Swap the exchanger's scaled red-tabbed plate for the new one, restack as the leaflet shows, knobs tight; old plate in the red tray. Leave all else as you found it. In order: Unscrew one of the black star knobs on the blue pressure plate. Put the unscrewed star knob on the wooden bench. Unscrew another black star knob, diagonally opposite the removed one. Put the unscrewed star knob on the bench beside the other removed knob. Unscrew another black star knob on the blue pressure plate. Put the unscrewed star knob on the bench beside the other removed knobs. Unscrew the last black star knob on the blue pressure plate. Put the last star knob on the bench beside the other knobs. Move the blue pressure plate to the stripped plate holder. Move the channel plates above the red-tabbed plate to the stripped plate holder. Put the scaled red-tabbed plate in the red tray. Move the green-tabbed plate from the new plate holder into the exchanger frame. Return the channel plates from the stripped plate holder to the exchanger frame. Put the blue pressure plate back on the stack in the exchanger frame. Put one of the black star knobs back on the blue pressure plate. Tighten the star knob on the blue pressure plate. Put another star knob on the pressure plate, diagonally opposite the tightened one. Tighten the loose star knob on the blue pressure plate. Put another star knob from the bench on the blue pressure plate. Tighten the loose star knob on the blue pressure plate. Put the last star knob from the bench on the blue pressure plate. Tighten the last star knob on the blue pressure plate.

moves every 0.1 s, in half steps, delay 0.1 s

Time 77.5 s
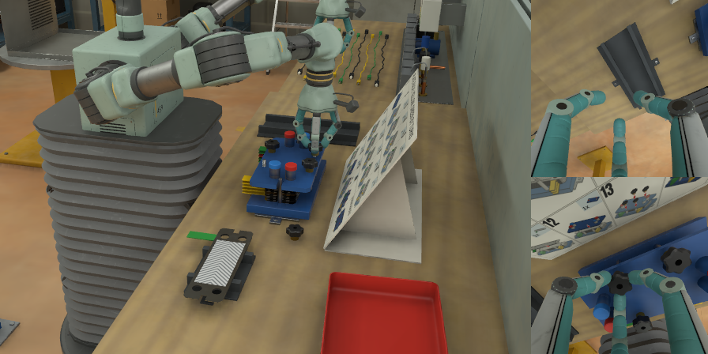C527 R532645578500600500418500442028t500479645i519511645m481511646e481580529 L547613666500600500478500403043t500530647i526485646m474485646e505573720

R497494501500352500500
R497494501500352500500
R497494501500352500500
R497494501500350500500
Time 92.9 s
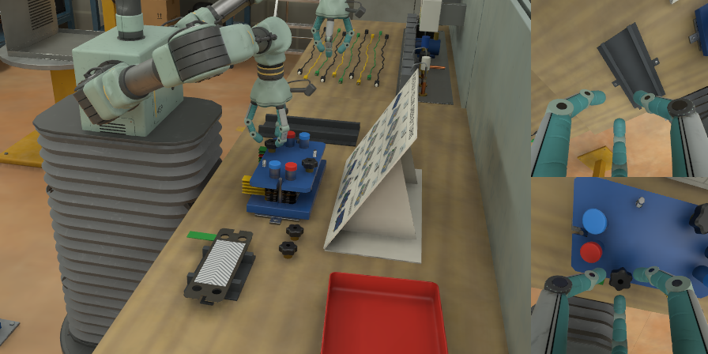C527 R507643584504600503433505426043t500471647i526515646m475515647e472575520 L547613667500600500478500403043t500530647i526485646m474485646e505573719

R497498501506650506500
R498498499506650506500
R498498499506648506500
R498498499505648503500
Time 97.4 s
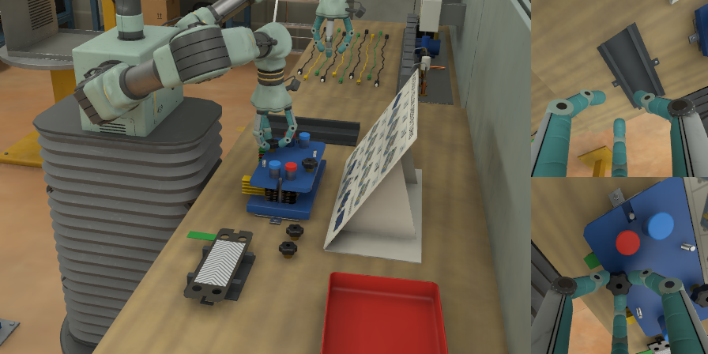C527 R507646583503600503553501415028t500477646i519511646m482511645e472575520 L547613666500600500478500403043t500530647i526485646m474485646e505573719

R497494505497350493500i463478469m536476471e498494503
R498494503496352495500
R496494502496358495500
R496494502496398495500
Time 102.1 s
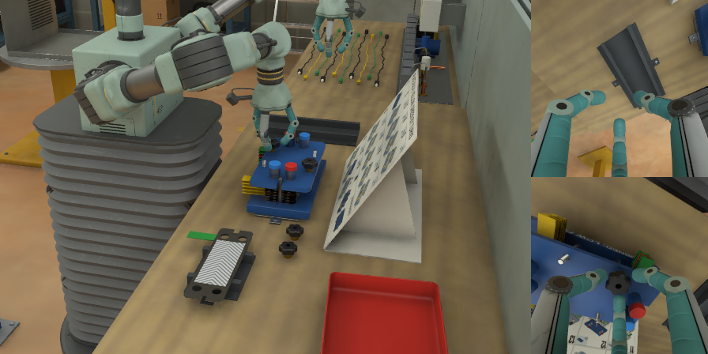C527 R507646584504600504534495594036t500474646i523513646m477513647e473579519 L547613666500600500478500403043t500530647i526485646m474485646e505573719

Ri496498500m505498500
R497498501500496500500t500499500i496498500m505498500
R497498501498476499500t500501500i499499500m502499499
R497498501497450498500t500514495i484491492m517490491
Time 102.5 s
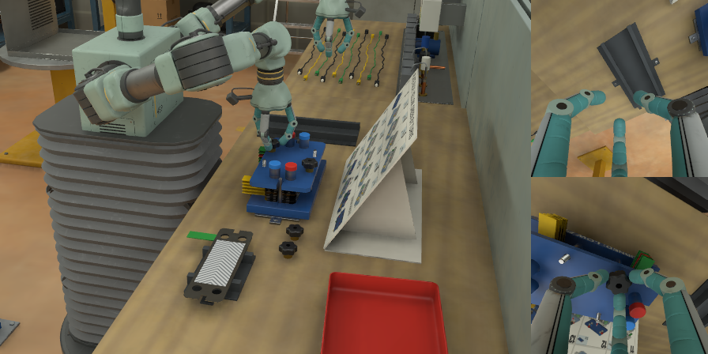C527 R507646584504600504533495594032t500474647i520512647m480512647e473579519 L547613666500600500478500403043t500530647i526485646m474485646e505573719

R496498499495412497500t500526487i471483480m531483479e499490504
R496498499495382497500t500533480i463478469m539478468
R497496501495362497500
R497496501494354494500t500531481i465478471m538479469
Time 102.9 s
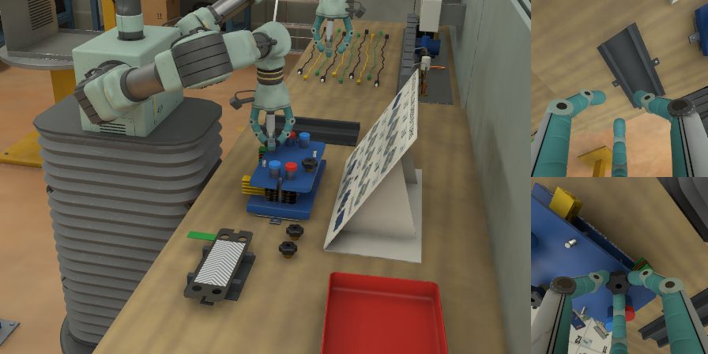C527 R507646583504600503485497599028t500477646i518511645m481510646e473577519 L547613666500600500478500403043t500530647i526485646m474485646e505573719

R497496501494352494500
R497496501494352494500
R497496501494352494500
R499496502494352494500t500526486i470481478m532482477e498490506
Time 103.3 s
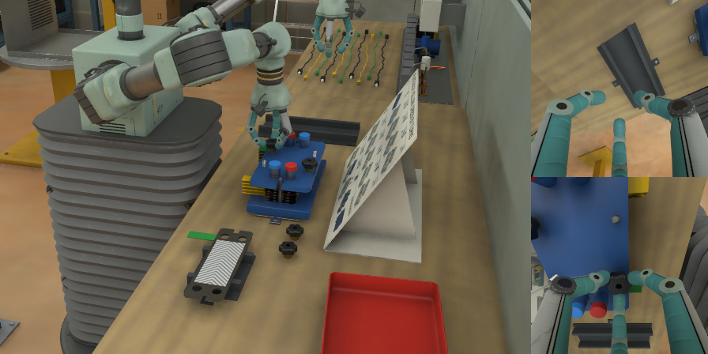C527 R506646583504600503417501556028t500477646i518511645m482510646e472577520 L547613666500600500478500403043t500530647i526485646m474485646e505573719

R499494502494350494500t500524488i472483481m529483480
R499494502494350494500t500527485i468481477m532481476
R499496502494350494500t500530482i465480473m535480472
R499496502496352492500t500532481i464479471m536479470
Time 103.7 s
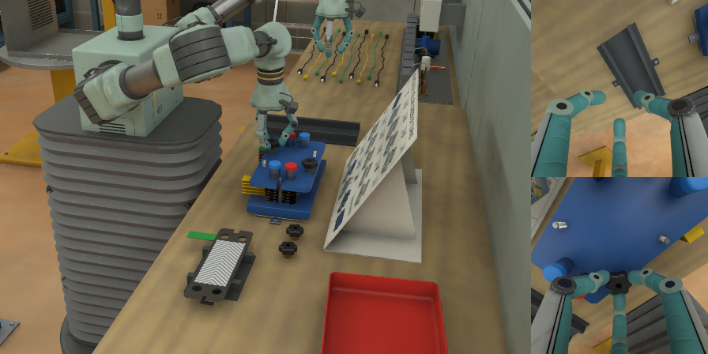C527 R506646583503600503403504475028t500477646i519510645m482511646e472575520 L547613666500600500478500403043t500530647i526485646m474485646e505573719

R499496502496352492500
R499494502496352492500t500531481m536479471
R499494502496350492500
R498494503494350494500
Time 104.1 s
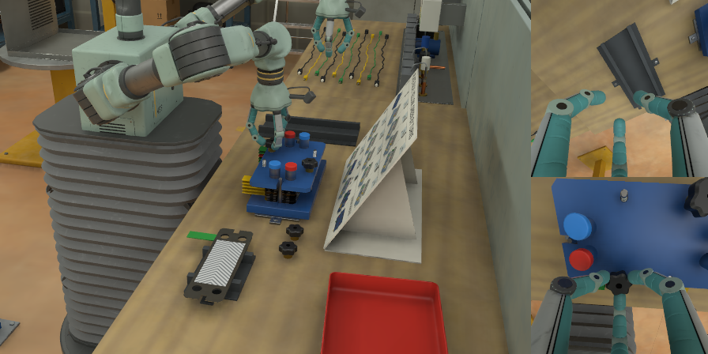C527 R506646583503600503453504412028t500477646i519510645m482511645e472575520 L547613666500600500478500403043t500530647i526485646m474485646e505573719

R498494503494350494500e499492504
R498494503494352494500
R498494503497352493500
R498494503497350493500
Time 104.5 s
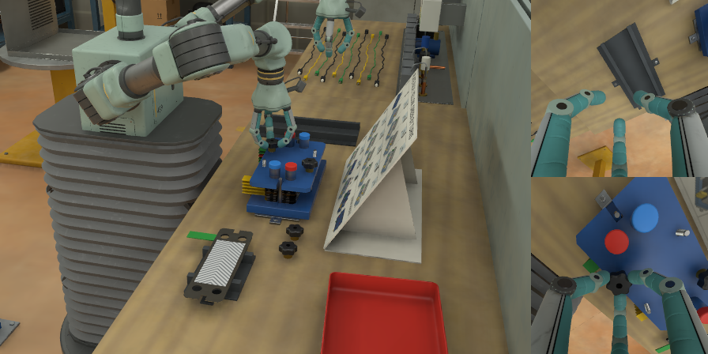C527 R506646583503600503524502403028t500477646i519511646m482511645e471574521 L547613666500600500478500403043t500530647i526485646m474485646e505573719

R498494503496350495500
R498494503494350494500i463479470m535477472
R498494503494352494500
R496494502496358495500
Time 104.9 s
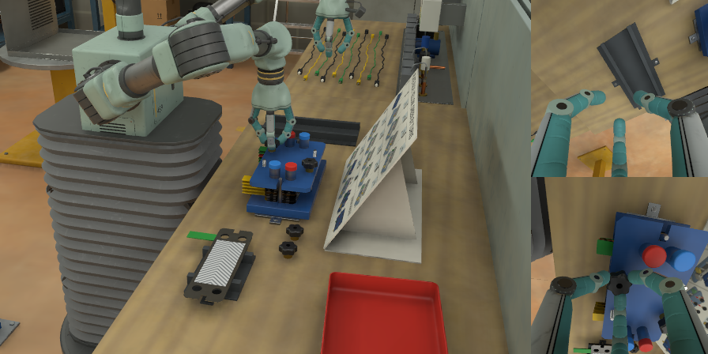C527 R507646583504600503593498463028t500478645i519511646m482511645e471573521 L547613666500600500478500403043t500530647i526485646m474485646e505573720

R496494502498398496500
R496496502499442497500
hold
hold
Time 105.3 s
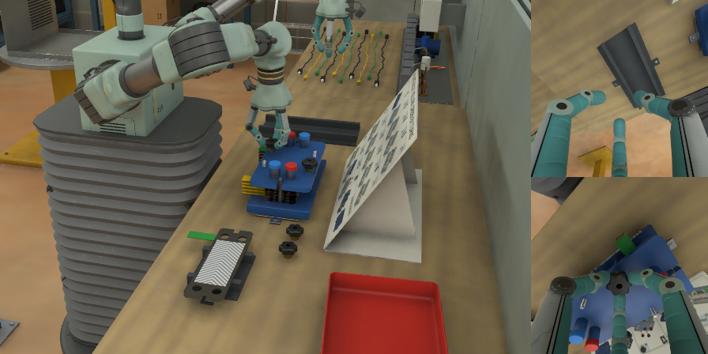C527 R507646583504600503599496517028t500478645i518511646m482511646e471573521 L547613666500600500478500403043t500530647i526485646m474485646e505573720

hold
hold
R496490502t500516492i479487488m521487488
R496486502502506501500t500501500i499500500m501500500
R496480502502524501500t500499500i501501500m499500500e495490504
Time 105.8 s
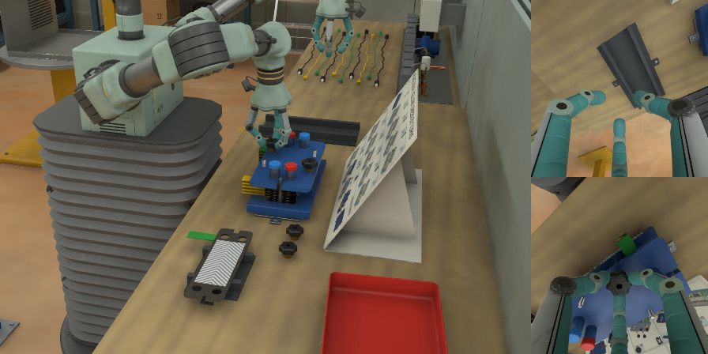C527 R507646583504600503598495518029t500477645i519512646m481511646e471573521 L547613666500600500478500403043t500530647i526485646m474485646e505573720

R496476502503550502500t500498500i502501500m498501500e495488504
R497482501503588502500t500497499i503501499m498501499e495490504
R497490501505618503500t500496500i503502500
R498498499507638504500t500498500i504502500m496502500
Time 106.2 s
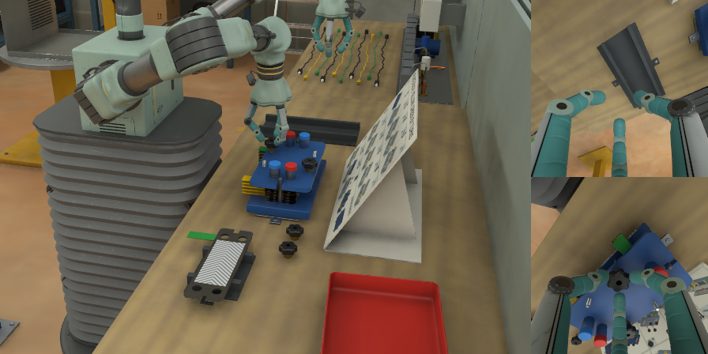C527 R506643584504600503599497487034t500474645i521513646m478513646e470571521 L547613667500600500478500403043t500530647i526485646m474485646e505573719

R498498499507646504500t500498501
R498498499507648504500t500498501i503501501
R497498498506648506500i502501500m498501500
R496498499506648506500e503500502
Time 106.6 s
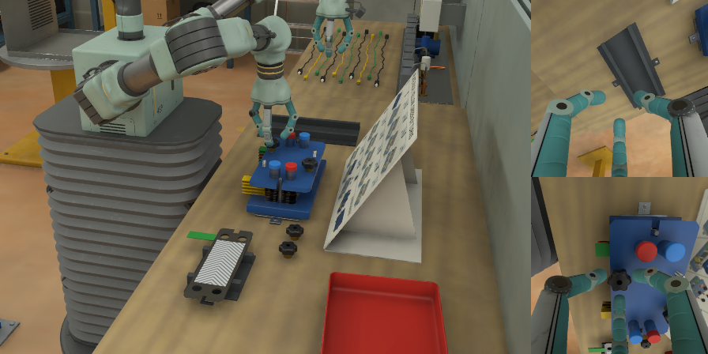C527 R507643584504600503559500419041t500471646i525515647m475514646e470572521 L547613666500600500478500403043t500530647i526485646m474485646e505573719

R497498498506650506500t500499500
R498498499507650504500
R498498499505650503500
R497498501507648504500
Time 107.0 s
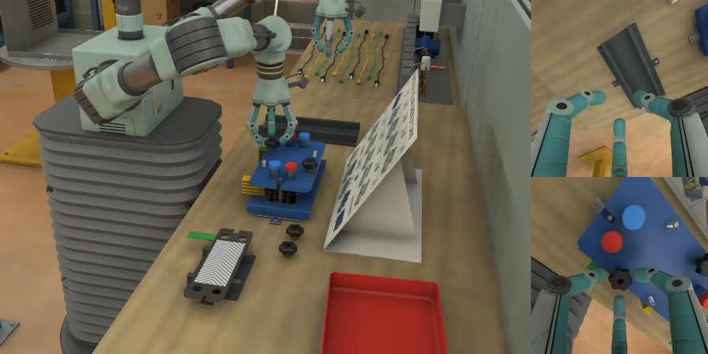C527 R507643583504600504479504402044t500470646i526515646m474515646e470572521 L547613667500600500478500403043t500530647i526485646m474485646e505573719

R497498501506648506500
R497498501507648504500e502502501
R498498499506648506500
R497498501505648503500
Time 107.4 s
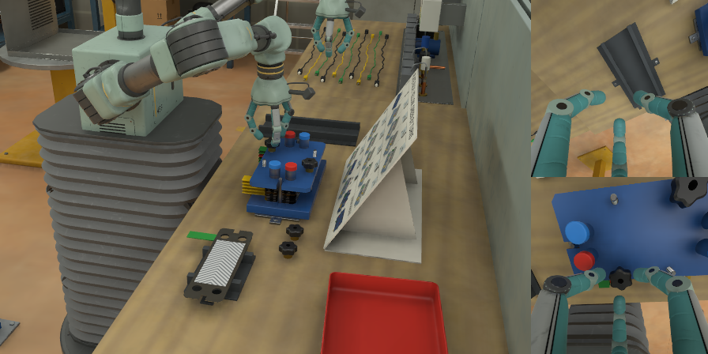C527 R507643584504600504414505450044t500470646i526515646m474515646e470572521 L547613666500600500478500403043t500530647i526485646m474485646e505573719

R497496501506648506500
R497498501507648504500
R498498499506650506500
R497498498507650504500e502500501
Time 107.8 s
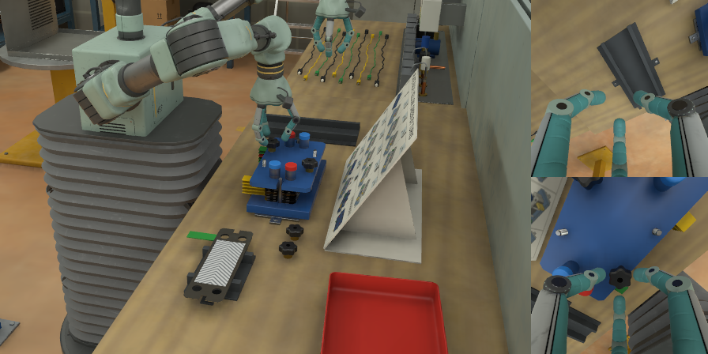C527 R507643584504600504405503530044t500470646i526515646m474515646e471573520 L547613667500600500478500403043t500530647i526485646m474485646e505573719

R498498499506650506500
R497500501507648504500
R497506501506648506500
R498512499506648506500
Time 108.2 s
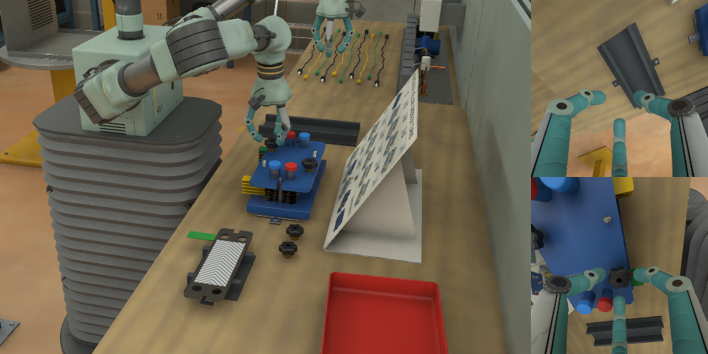C527 R507643584504600504459498591044t500470646i526515646m474515646e471573521 L547613667500600500478500403043t500530647i526485646m474485646e505573719

R497516498506640506500
R498512499503602502500
hold
R497500501500520500500
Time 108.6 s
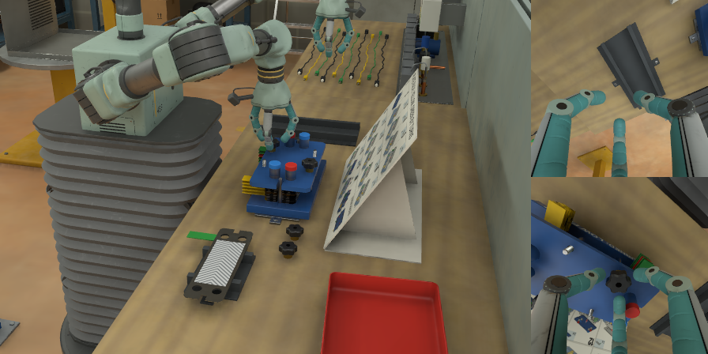C527 R507645583504600503530496595044t500470646i526515646m474515646e472575520 L547613666500600500478500403043t500530647i526485646m474485646e505573719

hold
hold
hold
R498498499501500498500t500505500i496498500m504498500
hold
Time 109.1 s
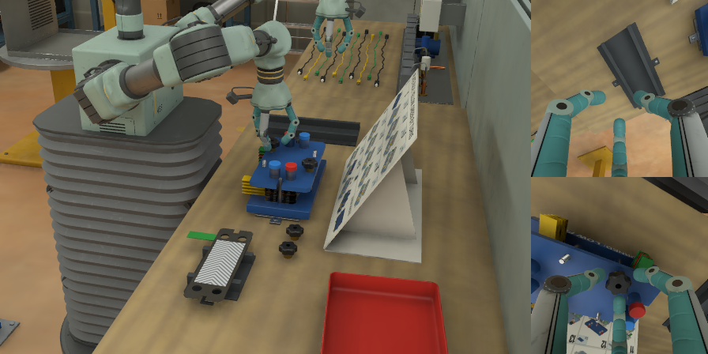C527 R507646584504600503534496594044t500470646i526515646m474515646e472575520 L547613667500600500478500403043t500530647i526485646m474485646e505573719

Ri497498500
Rt500505500i496497500m504498500
Rt500499500
R498498499500496500500t500499500i496498500m504498500
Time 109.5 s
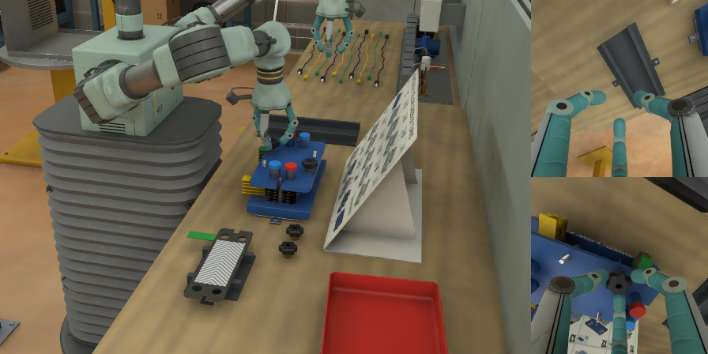C527 R507646583504600504534495594035t500475647i522513646m478513646e472575520 L547613666500600500478500403043t500530647i526485646m474485646e505573719

R498498499500476500500i499499500m499500500
R498498499498450499500t500514495i485491493m515491493
R498498499497412498500t500526487i471483481m529484481e499496504
R497498501496382495500t500530484i467480475m534481476
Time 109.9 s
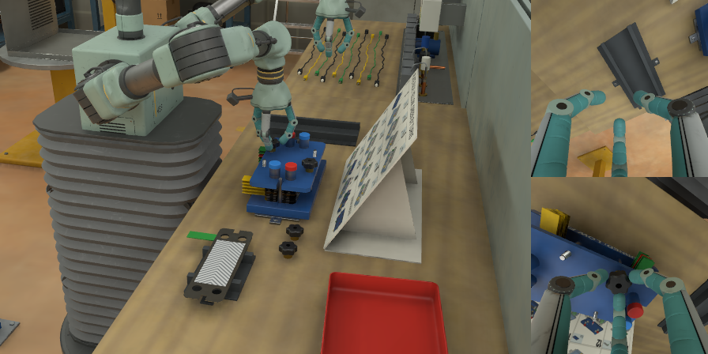C527 R507646583504600504519496598030t500476646i519512646m480511646e472575520 L547613667500600500478500403043t500530647i526485646m474485646e505573719

R497498501494362494500
R497496501494354494500i467480475m533481476
R497496501493352493500t500530483i466479473m535481474
R498496499493352493500t500532481i464478470m536480471
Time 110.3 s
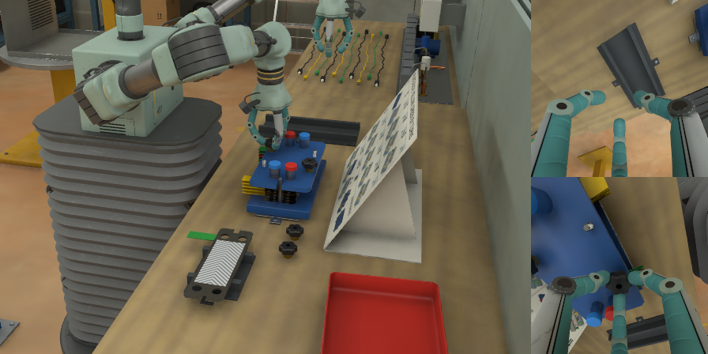C527 R506646583504600504447499585028t500477646i518511645m481510646e471575520 L547613666500600500478500403043t500530647i526485646m474485646e505573719

R498496499494352494500e499494504
R498496499494352494500
R499496502494352494500
R499496502496350492500
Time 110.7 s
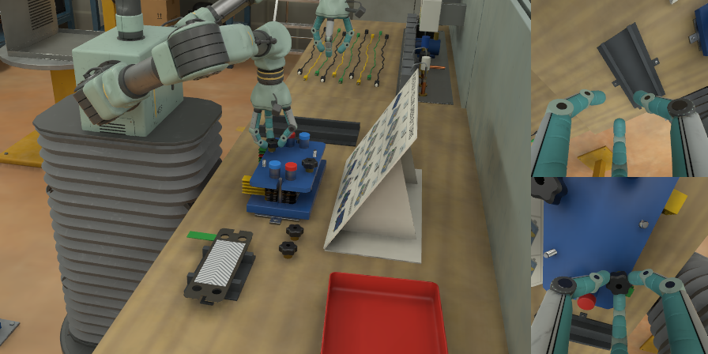C527 R506646583503600504402503517028t500477646i518511645m481511645e471574521 L547613666500600500478500403043t500530647i526485646m474485646e505573719

R499496502496350492500
R499496502496350492500
R499496502494352491500
R499496502494352491500e499494504
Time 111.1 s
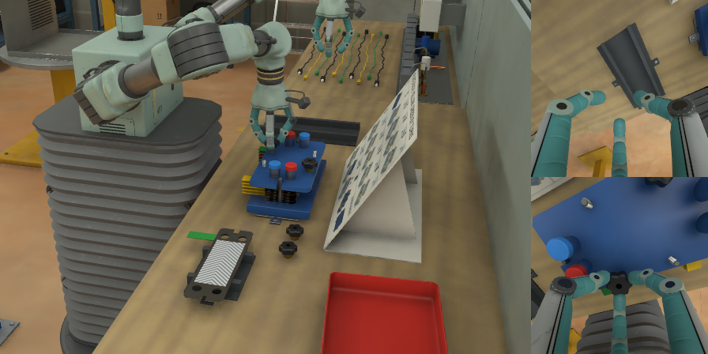C527 R506646583503600504421505438028t500477646i518511645m482511645e471574521 L547613666500600500478500403043t500530647i526485646m474485646e505573719

R499496502496352492500
R499496502494350494500
R499496502494350494500
R498496503494350494500m535480473
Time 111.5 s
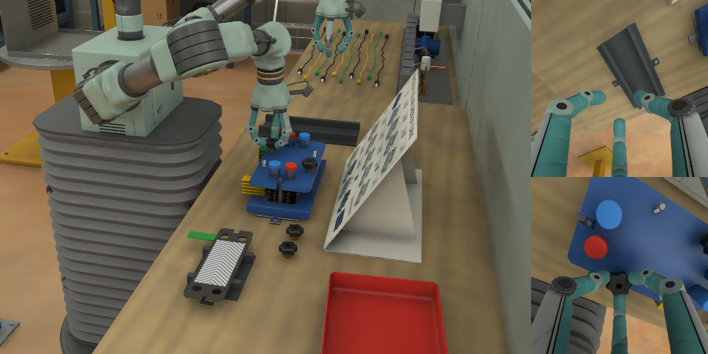C527 R506646583504600503493504400028t500477646i519511645m482511645e471573521 L547613666500600500478500403043t500530647i526485646m474485646e505573719

R498496503496352492500
R498496503494352494500
R498496503494352494500e500498500
R498496503494350494500
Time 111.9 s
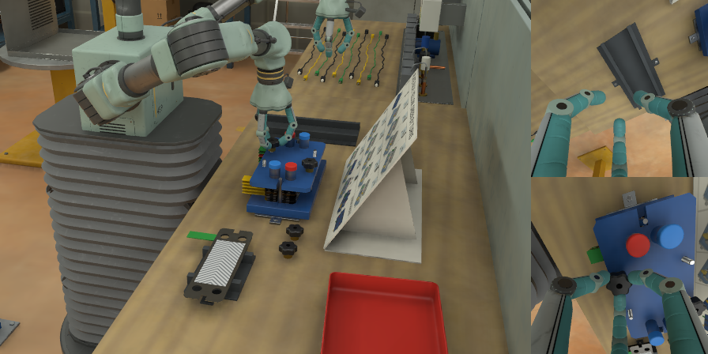C527 R507646583504600503569499428028t500478646i519511646m482511645e471573521 L547613666500600500478500403043t500530647i526485646m474485646e505573719

R498496503496350495500
R496496502496358495500
R496496502498398496500
R496496502499442497500
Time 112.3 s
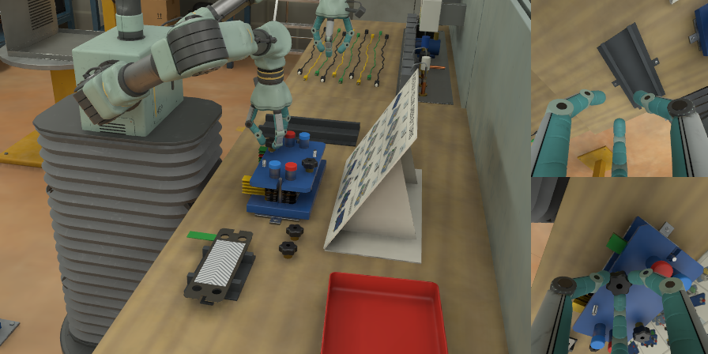C527 R507646583504600503600496501028t500478646i519511646m482511645e471573521 L547613666500600500478500403043t500530647i526485646m474485646e505573719

hold
hold
hold
Ri463479469
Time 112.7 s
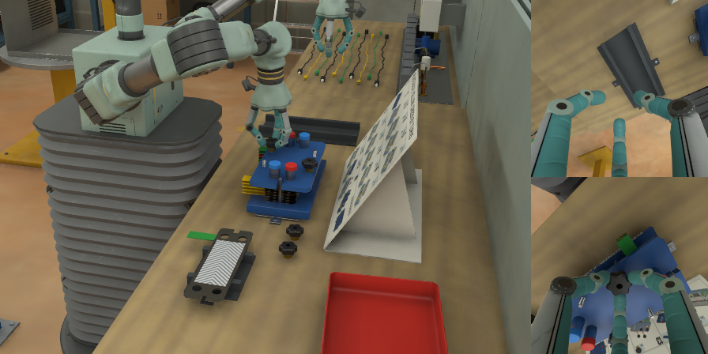C527 R507646583504600504598496518028t500478645i519511646m482511645e471573521 L547613666500600500478500403043t500530647i526485646m474485646e505573719

R496494502t500517492i478488488m520488489
R496488502t500499500i499500500m501500500
R496484502500514500500t500498500i501500500m499500500
R496480502502536501500t500497500i502501500m498501500
R497480501503570502500t500497499i503501499m498501499e496488507
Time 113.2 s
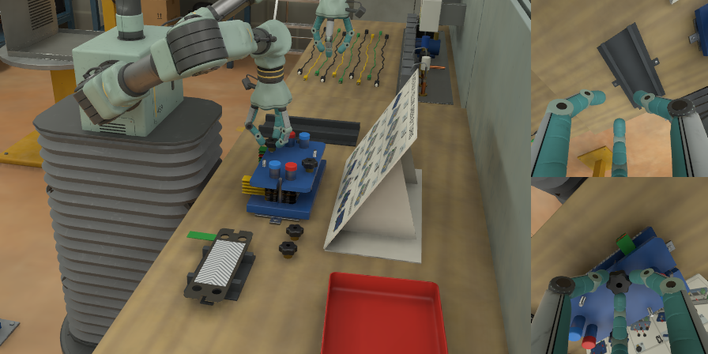C527 R507644583504600504599496512033t500475646i520512646m479513646e470572521 L547613666500600500478500403043t500530647i526485646m474485646e505573719

R497486501504604505500t500497500
R498494499504630505500t500498500i504502500m498501500
R498498499504644505500t500498501m497501501
R498498499504648505500m497501501
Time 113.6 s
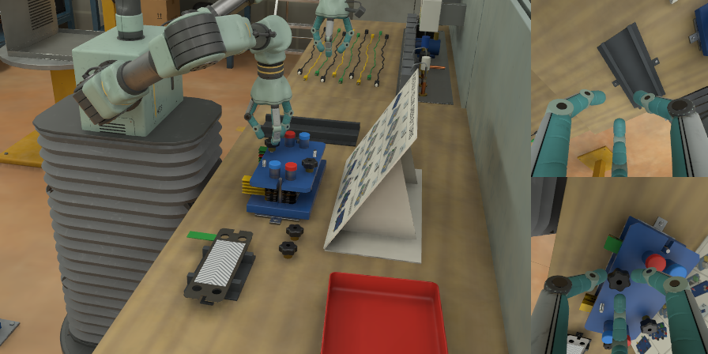C527 R507643584503600503591498459038t500472646i523513646m478513645e470570522 L547613667500600500478500403043t500530647i526485646m474485646e505573719

R497498501504648505500t500498501i502501501m497501501
R497496501504648505500
R497498501504648505500i501501500e502498504
R498498499504650505500
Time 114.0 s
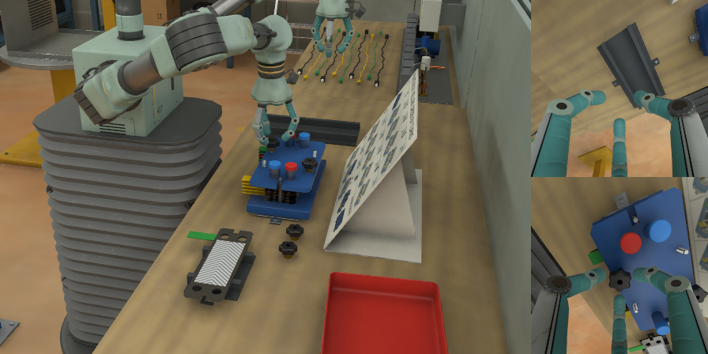C527 R507642584503600502521502402043t500470647i526515647m475514646e470571522 L547613667500600500478500403043t500530647i526485646m474485646e505573719

R497498498504650505500
R498496499502648504500
R497496501502648504500
R497498501502648504500e504498505
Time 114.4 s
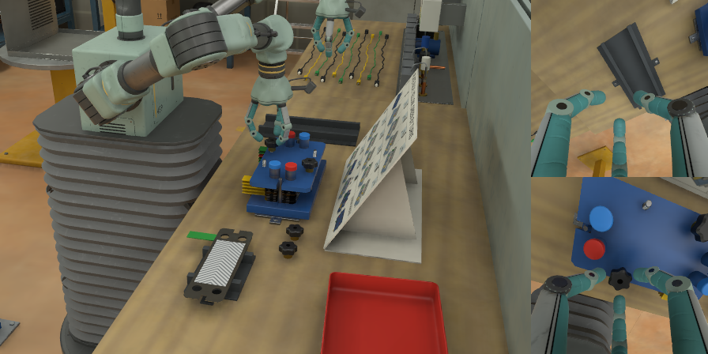C527 R507642583502600502441503419043t500470647i526515646m475514646e470570523 L547613666500600500478500403043t500530647i526485646m474485646e505573719

R497498501502650504500
R497498498502648504500
R498498499501648503500
R498498499501648503500
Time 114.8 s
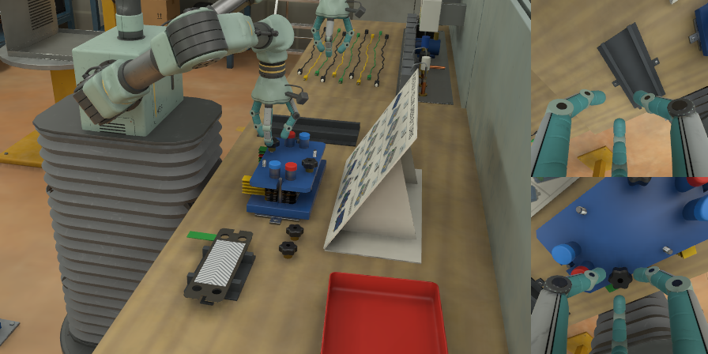C527 R507642583501600502401502489043t500470647i526515646m475514646e470570523 L547613667500600500478500403043t500530647i526485646m474485646e505573719

R498498499501650503500e503496507
R497498501501650503500
R497496501501650503500
R497498501501648503500
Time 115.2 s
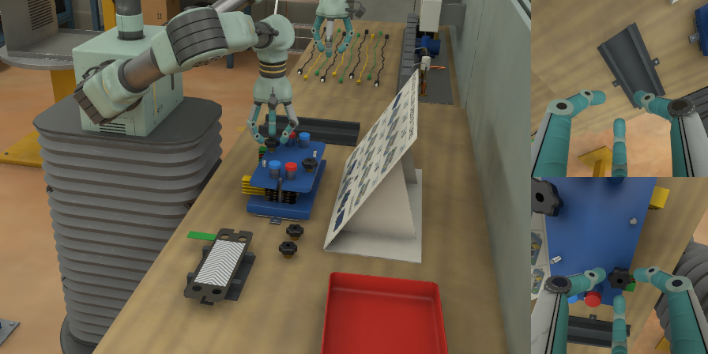C527 R507642583501600501426500567043t500470647i526515646m475514646e470569524 L547613667500600500478500403043t500530647i526485646m474485646e505573719

R498502499502648501500
R498508499502648501500
R498514499499648502500e507504504
R497514501499624502500e507502507
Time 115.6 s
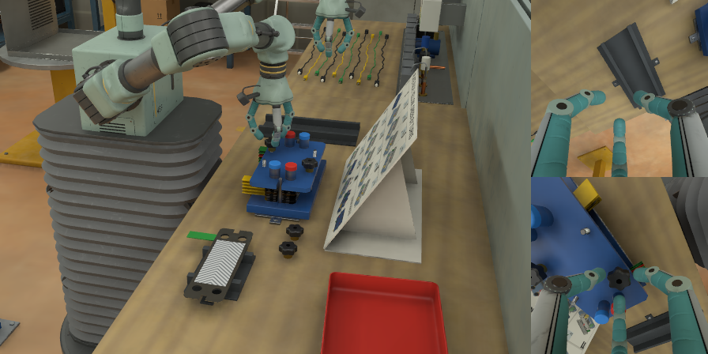C527 R507643583501600501489499599043t500470647i526515646m475515646e471569524 L547613667500600500478500403043t500530647i526485646m474485646e505573719

R497510501499580502500
hold
hold
R497498498
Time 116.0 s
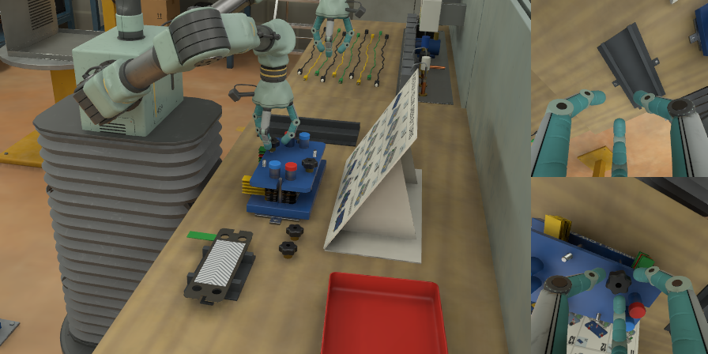C527 R507645584500600500534500594043t500470647i526515646m475515646e471569525 L547613667500600500478500403043t500530647i526485646m474485646e505573719

hold
Rt500504500i497498500m503498500
Rt500505500i496498500m504498500
Rt500505500i496498500m504498500
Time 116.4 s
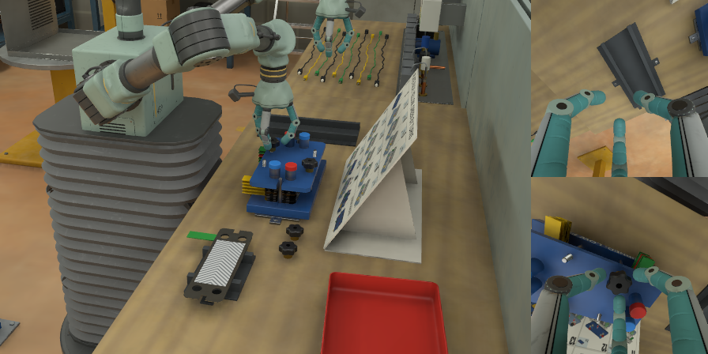C527 R507645583500600500534500594038t500473647i524514646m477513646e471569525 L547613667500600500478500403043t500530647i526485646m474485646e505573719

R497498501501498498500t500505500i496498500m504498500
Rt500505500i496497500m504498500
Rt500500499i496497500m504498500
R497498501500496500500t500499499i499499500m499500500
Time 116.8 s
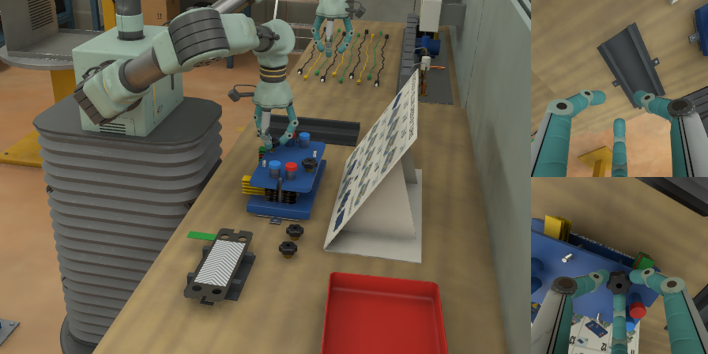C527 R507645583500600501534499594032t500476647i520512647m479512647e471569524 L547613666500600500478500403043t500530647i526485646m474485646e505573719

R497498501500476500500t500514494i485491492m516491492
R498498499500450500500t500527487i472484481m530483480
R498498499500414500500t500535480i463478470m539478469
R498496499498388499500
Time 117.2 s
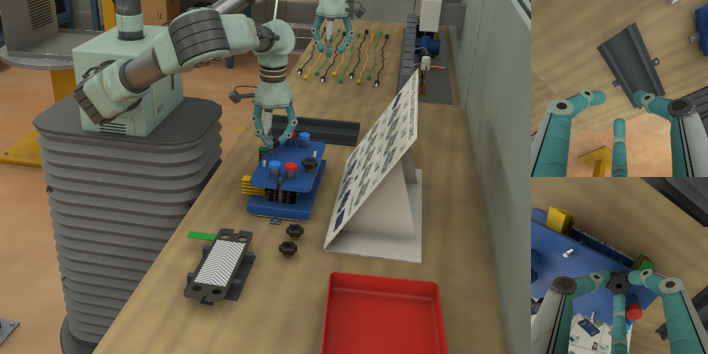C527 R507645583500600501512499599028t500478646i518511646m481511646e471570524 L547613666500600500478500403043t500530647i526485646m474485646e505573719

R497496501498370499500
R497496501498362499500
R497496501500358500500
R497496501500358500500e502500501
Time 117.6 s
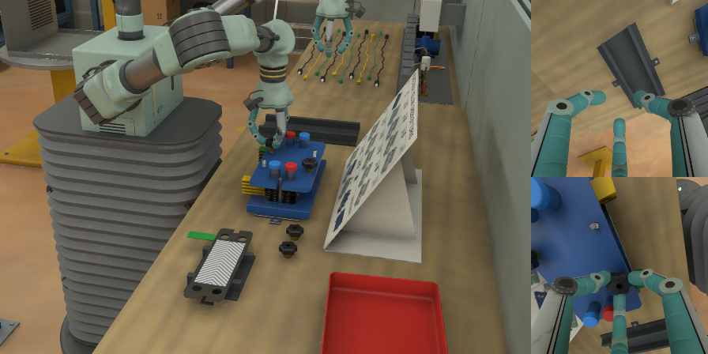C527 R507645583500600500441500581028t500478646i518511646m481511646e471570524 L547613666500600500478500403043t500530647i526485646m474485646e505573719

R497496501500358500500
R497496501501358498500
R497496501500358500500
R497496501500360500500
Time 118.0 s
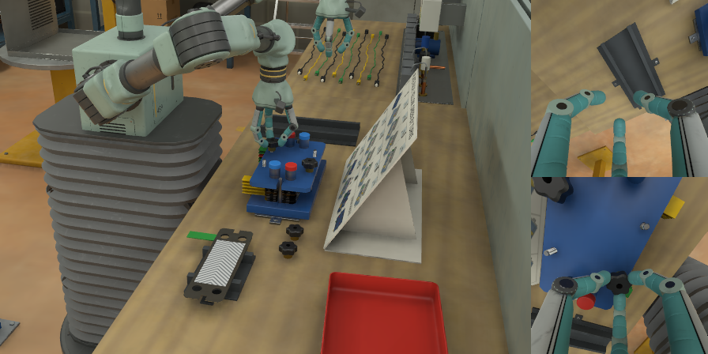C527 R507645583500600500401500514028t500478646i518511646m481511646e471570524 L547613666500600500478500403043t500530647i526485646m474485646e505573719

R497496501498360499500
R497496501501360498500
R497496501501358498500e501500503
R497496501500358500500
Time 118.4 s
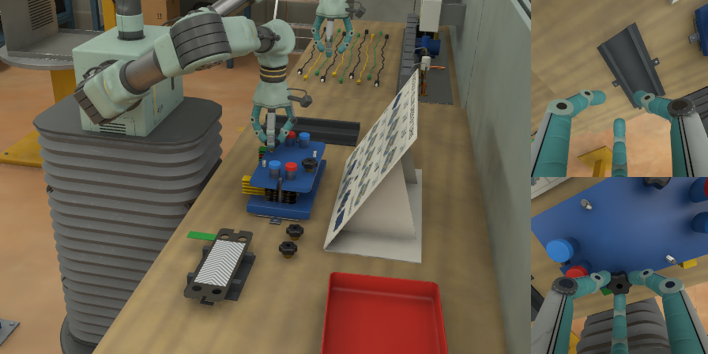C527 R507645583500600500414500448028t500478646i518511646m481511646e472571524 L547613666500600500478500403043t500530647i526485646m474485646e505573719

R497496501498358499500
R497496501498358499500
R497496501500358500500
R497496501500358500500
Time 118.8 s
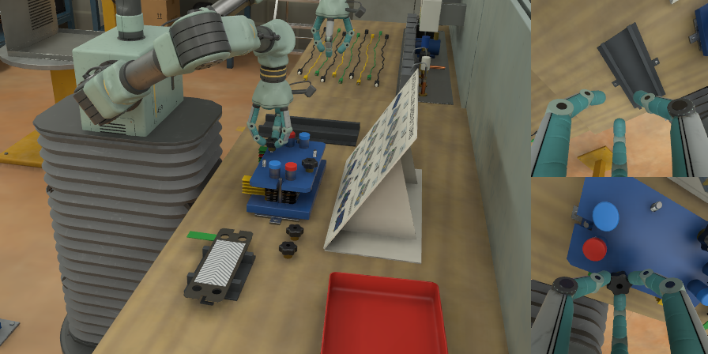C527 R507645583500600500487500401028t500479646i518512646m481511646e472571524 L547613667500600500478500403043t500530647i526485646m474485646e505573719

R497496501500360500500
R497496501501360498500
R497496501500360500500
R497496501500358500500e501498503
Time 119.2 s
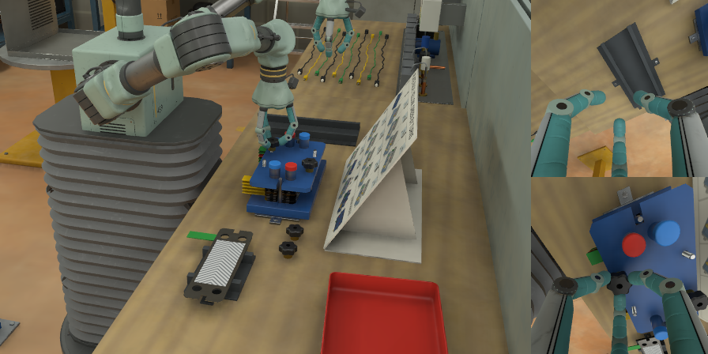C527 R507645583500600500562500421028t500479646i518512646m481511646e472571524 L547613666500600500478500403043t500530647i526485646m474485646e505573719

R497496501498358499500
R497496501498358499500
R497498501500358500500
R498498499500366500500
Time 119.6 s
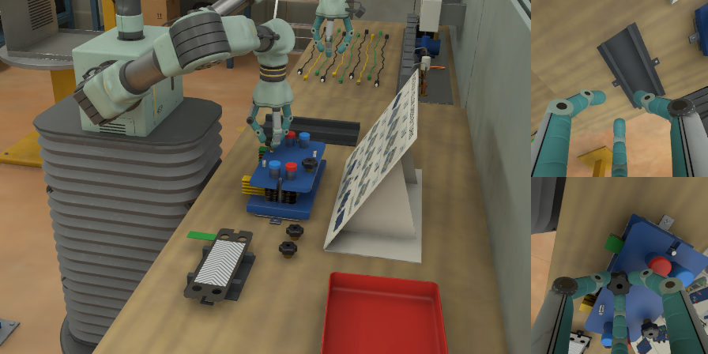C527 R507645583500600500599500489028t500479646i518511646m481512646e472571524 L547613667500600500478500403043t500530647i526485646m474485646e505573719

R498498499500404500500
R498498499500446500500
hold
hold
